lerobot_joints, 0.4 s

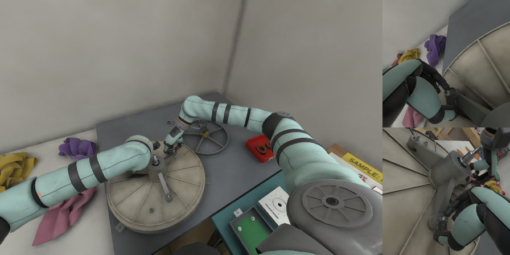R joints 57 58 -55 89 131 -79 -43, 477 -188 67, 0 0 -100, -12 99 0, 4, tips 15 27 90, 15 50 91, 5 37 62. L joints 74 18 -71 92 90 -139 169, 476 -6 68, 0 0 -100, -83 -56 0, 6, tips 15 -23 90, 15 -49 92, 5 -37 62. Torso joints 278. Base. Head -30 38. Camera 116 -44 561, 62 -39 -68, -49 -87 4
{"right_j1.pos": 57.3, "right_j2.pos": 58.2, "right_j3.pos": -55.2, "right_j4.pos": 89.5, "right_j5.pos": 131.2, "right_j6.pos": -79.3, "right_j7.pos": -42.6, "right_grip.pos": 5, "right_thumb_x.pos": 14.7, "right_thumb_y.pos": 27.0, "right_thumb_z.pos": 90.3, "right_index_x.pos": 15.1, "right_index_y.pos": 50.0, "right_index_z.pos": 91.4, "right_middle_x.pos": 5.5, "right_middle_y.pos": 37.0, "right_middle_z.pos": 62.1, "left_j1.pos": 73.8, "left_j2.pos": 17.8, "left_j3.pos": -71.4, "left_j4.pos": 92.3, "left_j5.pos": 90.0, "left_j6.pos": -139.5, "left_j7.pos": 168.6, "left_grip.pos": 8, "left_thumb_x.pos": 14.6, "left_thumb_y.pos": -23.5, "left_thumb_z.pos": 90.0, "left_index_x.pos": 15.5, "left_index_y.pos": -48.5, "left_index_z.pos": 92.1, "left_middle_x.pos": 5.4, "left_middle_y.pos": -36.5, "left_middle_z.pos": 62.0, "t1.pos": 277.6, "forward.pos": 0.0, "left.pos": 0.0, "turn_left.pos": 0.0, "pan.pos": -29.6, "tilt.pos": 38.2}

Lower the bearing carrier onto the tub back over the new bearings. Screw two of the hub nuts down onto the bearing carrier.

{"right_j1.pos": 54.3, "right_j2.pos": 67.4, "right_j3.pos": -58.9, "right_j4.pos": 107.6, "right_j5.pos": 95.5, "right_j6.pos": -52.9, "right_j7.pos": 5.2, "right_grip.pos": 0, "right_thumb_x.pos": 15.5, "right_thumb_y.pos": 35.1, "right_thumb_z.pos": 86.0, "right_index_x.pos": 17.4, "right_index_y.pos": 40.1, "right_index_z.pos": 87.0, "right_middle_x.pos": 5.5, "right_middle_y.pos": 37.0, "right_middle_z.pos": 57.9, "left_j1.pos": 67.8, "left_j2.pos": 28.5, "left_j3.pos": -68.3, "left_j4.pos": 104.2, "left_j5.pos": 64.7, "left_j6.pos": -104.8, "left_j7.pos": 113.0, "left_grip.pos": 0, "left_thumb_x.pos": 15.6, "left_thumb_y.pos": -32.6, "left_thumb_z.pos": 86.4, "left_index_x.pos": 17.5, "left_index_y.pos": -40.2, "left_index_z.pos": 86.4, "left_middle_x.pos": 5.4, "left_middle_y.pos": -36.5, "left_middle_z.pos": 59.5, "t1.pos": 277.6, "forward.pos": 0.0, "left.pos": 0.1, "turn_left.pos": 0.0, "pan.pos": -29.7, "tilt.pos": 38.1}
